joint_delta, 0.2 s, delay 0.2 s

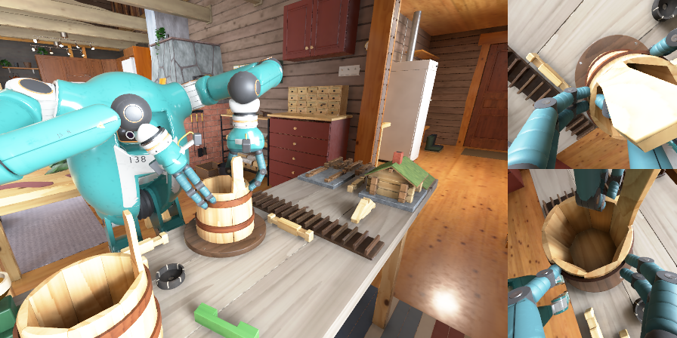R joints 67 44 -48 116 76 -75 99, 414 8 132, 13 52 -84, 94 -34 -6, 89, tips 0 -54 145, 12 54 146, -12 49 147. L joints 104 51 -89 96 -78 78 -69, 473 108 140, 1 0 -100, -70 -72 -1, 5, tips 0 11 144, 12 -10 145, -12 -11 145. Torso joints 481. Base. Camera 888 -268 364, -68 66 -31, 70 72 -1

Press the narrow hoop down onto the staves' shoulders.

R500494493492496501497484t500507501i500494501m500497500 L502497487499502488498495t500499500i500502500m500502500 T499 B500500500
